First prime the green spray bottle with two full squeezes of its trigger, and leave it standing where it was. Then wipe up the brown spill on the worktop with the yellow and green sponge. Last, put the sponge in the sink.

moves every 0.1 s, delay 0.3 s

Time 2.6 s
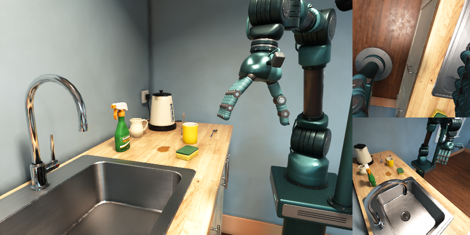C513 R549529383489599488401489502126t500424645i535574647m512574647r488574647l465574647

hold
Ri500503499l500503499
Ri500511495l500511495
Ri500517491l500517491
Ri500521487l500521487
Ri500517489l500517489
Ri500512492l500512492
Ri500508494l500508494
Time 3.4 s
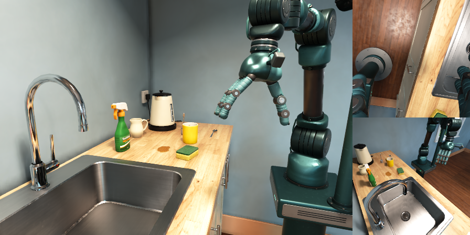C513 R549529383489599488401489502126t500424645i535586641m512574647r488574647l465586641

hold
hold
R494500506500503501500t500504500m500496500r500496500
R486500515499508503500t500507500m500493500r500493500
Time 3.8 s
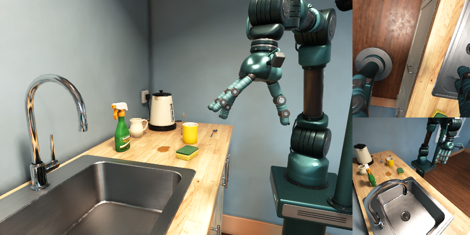C513 R549529383489599488401489502126t500424644i535602630m512574647r488574647l465602630

R478500524498513505500t500510500m500490500r500490500
R472501529498516506500t500511500m500490500r500490500
R469501531498517507500t500506502i500499501m500495501r500495501l500499501
R470501532498517507500t500497499i500500499m500501499r500501499l500500499
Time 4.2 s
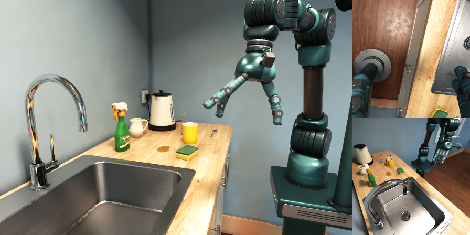C513 R545529387486598488401487510121t500429645i535602629m512568647r488568647l465602629

R470500532498517507500t500499499m500499499r500499499
R469501532499517507500t500502498i500501499m500498499r500498499l500501499
R470501531499517507500t500504499
R470501531498518507500t500506501i500503497m500495501r500495501l500503497
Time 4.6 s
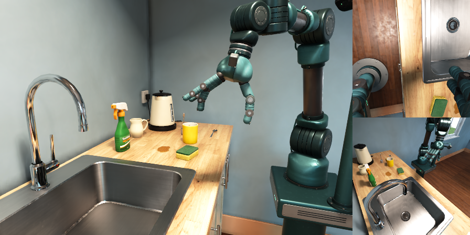C513 R532530400474596489408479534111t500433646i535601631m512562647r488562647l465601631

R469501531498518507500t500515502i500499500m500488501r500488501l500499500
R469501531498517506500t500502500i500502498m500501500r500501500l500502498
R470500530499517506500i500504496l500504496
R470500531499517507500i500507494l500507494
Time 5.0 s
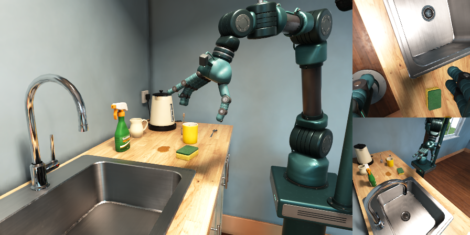C513 R519530414463593494423472557103t500437645i535600632m512558647r488558647l465600632

R470501530498517507500t500497499i500504496l500504496
R469501531498517507500i500504496m500501500r500501500l500504496
R469501531498517507500i500501499l500501499
R469501531499517507500i500501499l500501499
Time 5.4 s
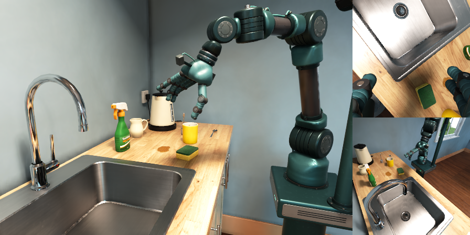C513 R505530427454589502442468575103t500439645i535600631m512560647r488560647l465600631

R469501531499518507500
R470501530498517507500
R469500530498517507500
R469501530498517507500
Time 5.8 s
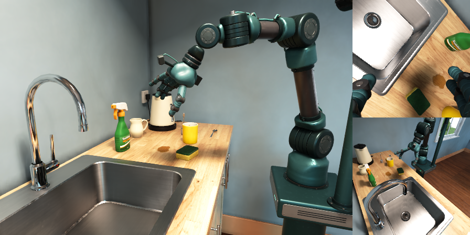C513 R492530440448584512466466588104t500439645i535603629m512560647r488560647l465603629

R470502529499517507500
R473501528499517507500
R473502526498517507500
R473503525498517506500
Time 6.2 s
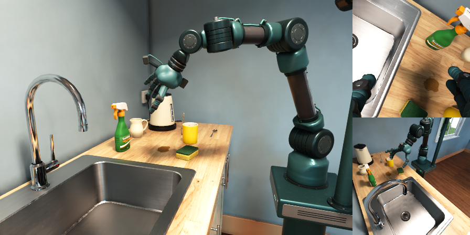C513 R478531453444580523493467594104t500438645i535602629m512560647r488560647l465602629

R470504528499515506500
R465505533499513505500
R464507535499512505500
R464509534499512505500
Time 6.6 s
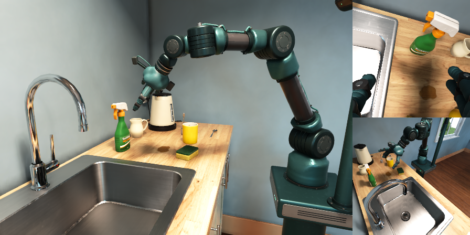C513 R466532465445576535519471594104t500438645i535603629m512560647r488560647l465602629

R470507528499511505500
R477506520500509504500
R486503512500505502500
R494502505500502501500
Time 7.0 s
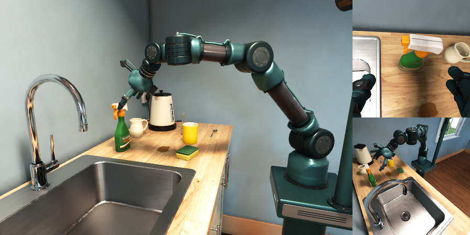C513 R451534479447573543538475589104t500438645i535603629m512560647r488560647l465602629

hold
hold
hold
hold
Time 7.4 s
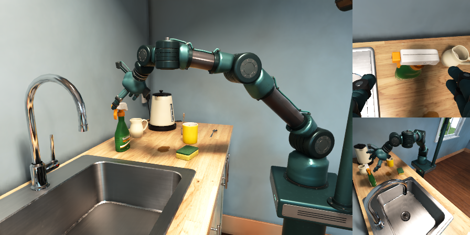C513 R446536484448572546544477587104t500438645i535603629m512560647r488560647l465602629

R500511506
R498522513
R493527517500501500500
R488526517
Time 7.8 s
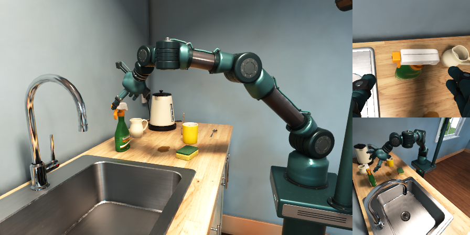C513 R446536484447571546544476586104t500438645i535603629m512560647r488560647l465602629

R487522513
R490514510
R494508505
hold
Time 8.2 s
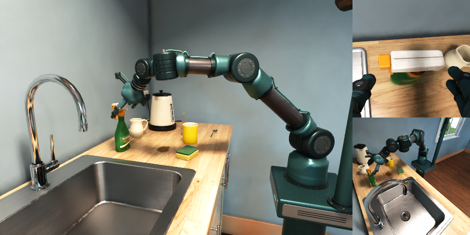C513 R443547491448571547545476586104t500438645i535603629m512560647r488560647l465602629

hold
hold
Rt500503500m500497500r500497500
Rt500507500m500493500r500493500
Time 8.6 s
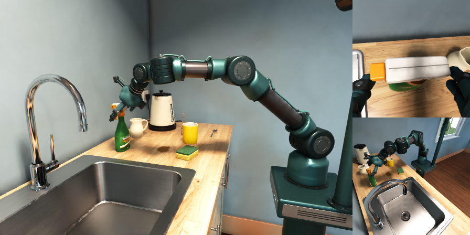C513 R440550493448571547545476586104t500438645i535603629m512560647r488560647l465602629

Rt500510500m500490500r500490500
Rt500510500m500489500r500489500
Rt500508500m500501500r500489500
R500500500t500506500r500488500
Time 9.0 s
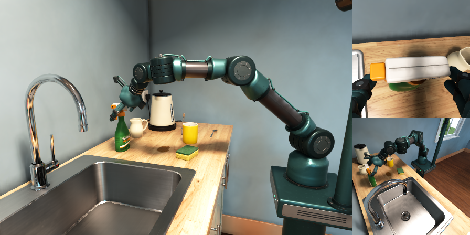C513 R440550492448571547545476586097t500441645i535603629m512556647r488556647l465602629

Rt500506500r500488500
Rt500507500r500488500
Rt500508500r500488500
Rt500508500r500495500
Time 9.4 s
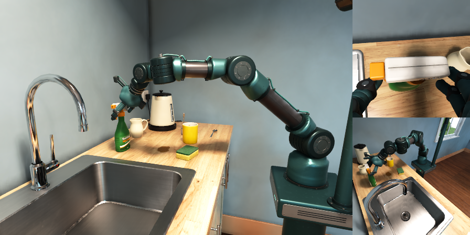C513 R440550493448571547545476586083t500449645i535603629m512556647r488543647l465602629

Rt500503500r500495500
Rt500501500i500499501m500495501r500497499l500499501
Rt500511499i500495504m500485501r500489497l500495504
Rt500522497i500494505m500477500r500483495l500494505
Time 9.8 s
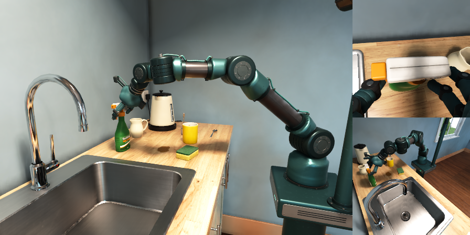C513 R440550492448571547545476586072t500454645i535603629m512557647r488532647l465602629

Rt500525496i500494505m500476500r500483496l500494505
Rt500528494i500494505m500472498r500485496l500494505
Rt500527494i500494505m500471498r500485497l500494505
Rt500526494i500493505m500471497r500486497l500493505
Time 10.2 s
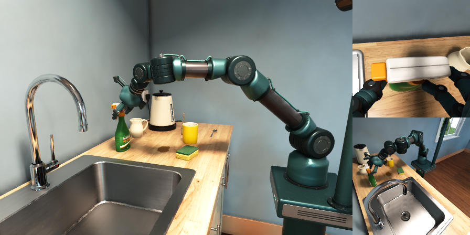C513 R440550493448571547545476586063t500457645i535598633m512554647r488522644l465598633

Rt500526493i500493504m500471496r500487496l500493504
Ri500493504r500487496l500493504
Rt500520496i500496502m500479498r500490497l500496502
Rt500507499i500502499m500493500r500497499l500502499
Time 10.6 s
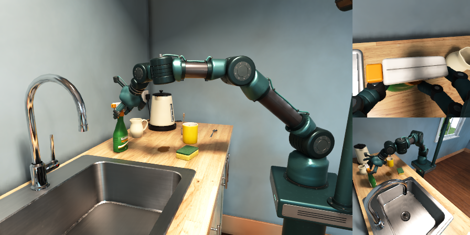C513 R440550493448571547545476586053t500462644i535591638m512550647r488516644l465591638

R501499501t500499500i500504498m500501500r500501500l500504498
hold
R500500502t500501500m500499500r500500499
R500500502t500503500r500498499
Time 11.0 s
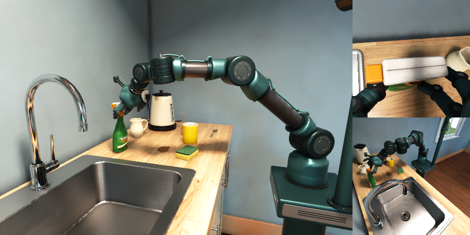C513 R440550492448571547545476586055t500461644i535587640m512551647r488517644l465587640

Rt500503500m500499501r500499499
Rt500499500i500504497m500502501r500507500l500504497
Rt500495500i500508494m500506501r500517501l500508494
Rt500491500i500509493m500510500r500528501l500509493
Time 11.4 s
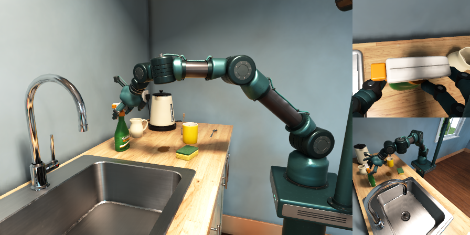C513 R441550493448571547545477586066t500455644i535591639m512556646r488522645l465591639

Rt500487499i500508494m500510499r500525501l500508494
Rt500499500i500506495m500501500r500500501l500506495
Rt500508500m500493500r500488500
Rt500514500m500489500r500488500
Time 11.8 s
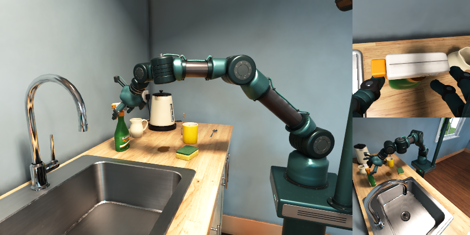C513 R441550493448571547545476586084t500450645i535598633m512564647r488541646l465598633

Rm500489500r500491500
Rt500505500m500490500r500495500
Rt500491500m500501500r500495500
Rt500495500m500498500r500498499
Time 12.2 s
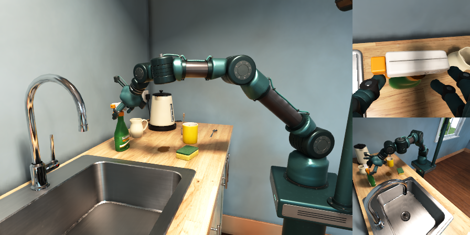C513 R441550493448571547545476586074t500455644i535603629m512558647r488536647l465603629

Rt500507500i500498502m500490501r500491498l500498502
R500500500t500520498i500495504m500480501r500484496l500495504
Rt500526496i500492506m500476500r500481495l500492506
Ri500493505r500487496l500493505
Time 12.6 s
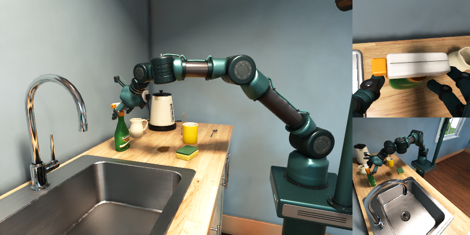C513 R441550493448571547545476586075t500451645i535603629m512557647r488531646l465603629

Rt500526495i500494505m500469498r500487497l500494505
Rt500525494i500493504m500467496r500489497l500493504
Rt500525494i500493504m500467496r500489498l500493504
Rt500526493i500493504m500469496r500491498l500493504
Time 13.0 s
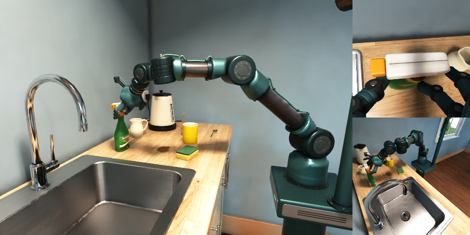C513 R441550493448571547545476586057t500460644i535595635m512554647r488516642l465595635

Ri500493504r500493499l500493504
Ri500493504l500493504
Ri500493504l500493504
R500498500i500494503l500494503
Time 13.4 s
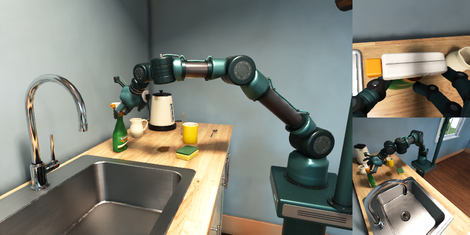C513 R441550493448571547545476586049t500462644i535587640m512550647r488509642l465587640

hold
hold
R500498501t500516497m500481499r500497499
R501498501t500503500i500501500m500497500r500499500l500501500
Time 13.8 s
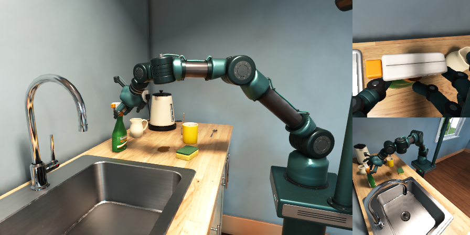C513 R441550493448572547545476586049t500462644i535579645m512550647r488509642l465579645

R501498501t500499500m500501500r500501500
R501498501i500501499l500501499
Rt500500499i500503498m500499500r500503500l500503498
R500501501t500498500i500508496m500502500r500508502l500508496
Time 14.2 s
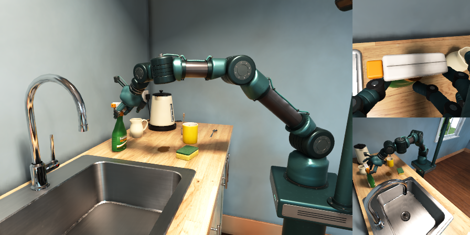C513 R441550493448572547545476586054t500460644i535579645m512553647r488510643l465579645

R500501501t500494500i500514492m500506500r500517503l500514492
Rt500491500i500514492m500509500r500524503l500514492
Rt500488500i500513491m500511500r500527502l500513491
Rt500487500i500510492m500512500r500528501l500510492
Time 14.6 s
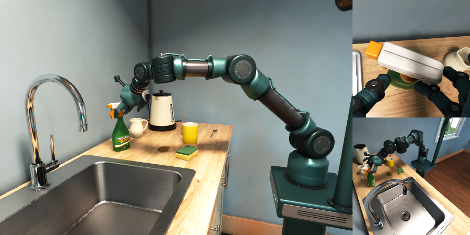C513 R441549494448571547545476586055t500460644i535584642m512552647r488514643l465584642

Rt500486500m500512500r500530500
Rt500486500m500511499r500523499
R500501500t500486500i500505495m500506500r500515500l500502498
Rt500490500m500503500
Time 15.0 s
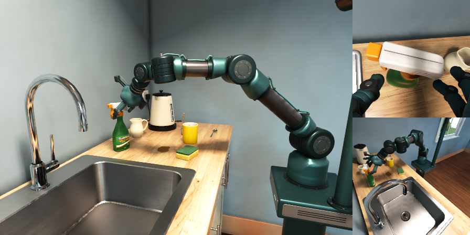C513 R441549494448571547545476586088t500449644i535597634m512565647r488544647l465597634

hold
hold
hold
hold
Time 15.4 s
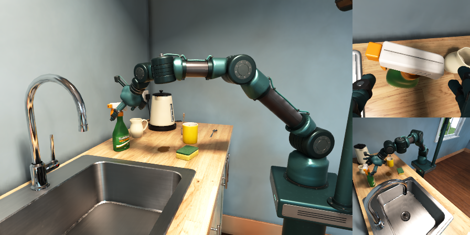C513 R441550494448571547545476586114t500437645i535598634m512574646r488564647l465596635

R508490493
R516480486m500499500
R526473479m500498500
R534476477499500499500m500497500
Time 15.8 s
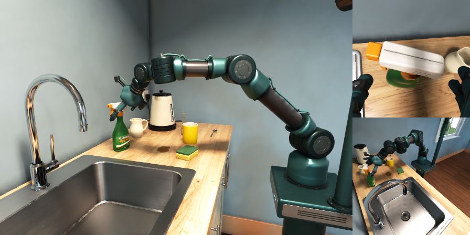C513 R441550494448571547545476586117t500434644i535598633m512574647r488564647l465595635

R543489480498501499500
R548508485496502499500m500498500
R550519488496503499500m500498500
R550521489496503499500m500497500
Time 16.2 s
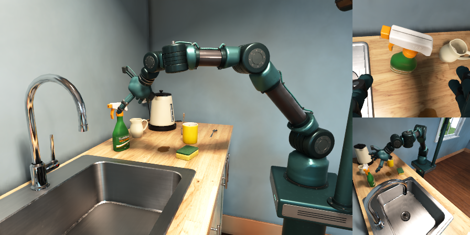C513 R454539485448572546545477586116t500434644i535598633m512571647r488564647l465595635

R551523490495502499500m500497500
R551522490495502499500m500497500
R550522490496503498500m500497500
R550522490496503498500
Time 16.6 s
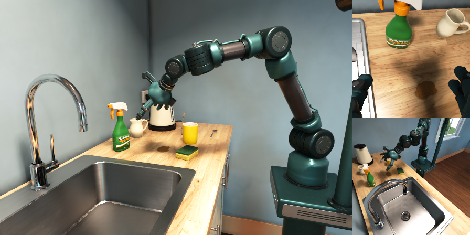C513 R475547481450574544548481586115t500434644i535598633m512568647r488564647l465595635

R550523490496502498500m500498500
R549522490495502499500
R548521490496502499500
R545519491496502498500
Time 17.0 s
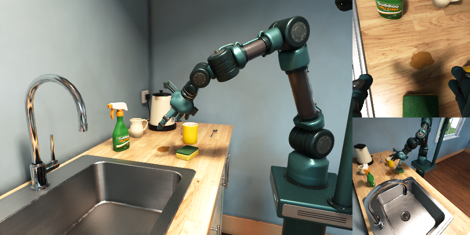C513 R497557476452578541551486585113t500434644i535598633m512565647r488564647l465595635

R535516493497502498500
R524511496498502499500
R513506497
R505502499499500499500
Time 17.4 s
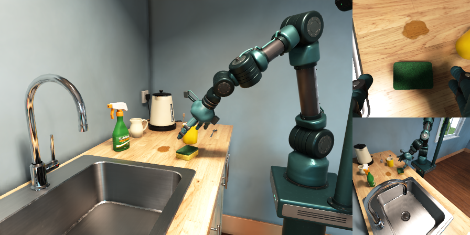C513 R516565473454580538553490584112t500434644i535598633m512564647r488564647l465595635

hold
R499500500
hold
hold
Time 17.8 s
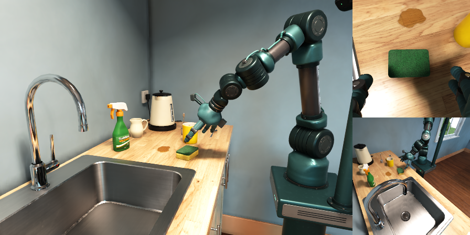C513 R521568472455581537554491584112t500434644i535598633m512564647r488564647l465595635

R496510502t500499500m500501500r500501500
R493521504500499500500
R490530507
R488533508500499500500
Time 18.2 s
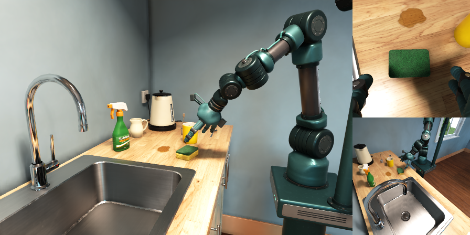C513 R521568472455581537554491584112t500434644i535598633m512564647r488564647l465595635

R489530507
R491524506
R493518505
R495514505
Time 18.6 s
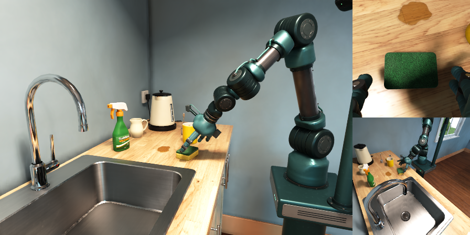C513 R517581475455582537553491584114t500433644i535598633m512565647r488565647l465595635

R498507503
hold
hold
Rt500502500m500499500r500498500l500507494
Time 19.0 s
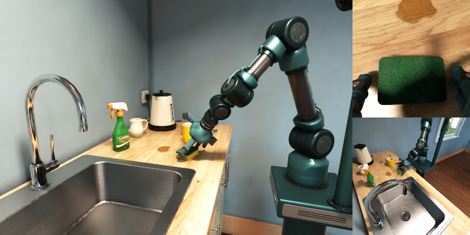C513 R514588477455582537553491584114t500433644i535598633m512565647r488565647l465595635

Rt500506500m500496500r500495500
Rt500509500m500492500r500492500l500507494
Rt500511500m500490500r500490500
Rm500489500r500489500
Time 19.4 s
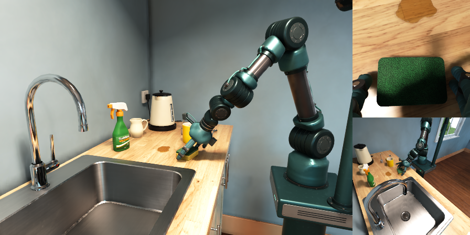C513 R514588477455581537553491584112t500434645i535598633m512564647r488564647l465597634

Rt500507500m500489500r500488500
Rt500506500m500489500r500489500
Rt500506500m500496500r500495500
Rt500508500m500496500r500495500
